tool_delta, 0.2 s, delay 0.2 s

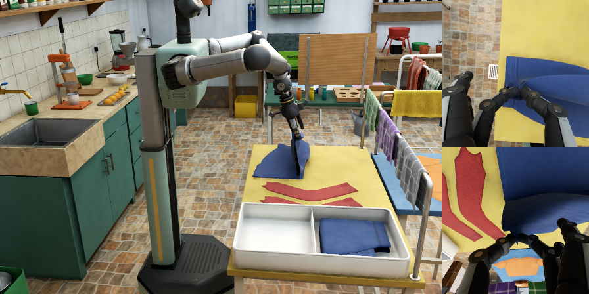R 316 662 1768, 30 95 -5, 16 1 99, 0, tips 0 -7 143, 23 78 145, 0 11 145, -23 77 145. L 361 745 2084, 27 96 -3, -15 1 -99, 0, tips 0 17 144, 23 -78 145, 0 0 145, -23 -87 141. Base. Camera 869, -1 37 93, 100 4 0

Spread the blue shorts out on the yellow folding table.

R472495508500500500499t500526482i500500500m500457467r500501500 L527506507500500500500t500468482i500500500m500541463r500498499 B472505499
